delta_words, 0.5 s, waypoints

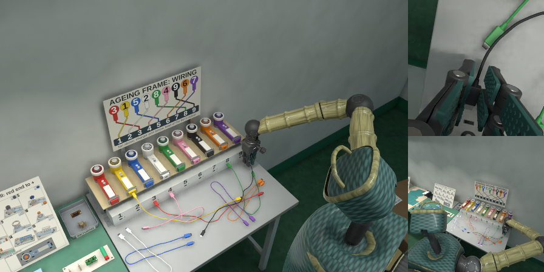R 266 1412 1322, 0 100 0, -82 0 -57, 15. Camera 1464, 1 68 73, 100 -2 0

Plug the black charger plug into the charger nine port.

R left 2 down 2 away 4 tipaway 0 close 15
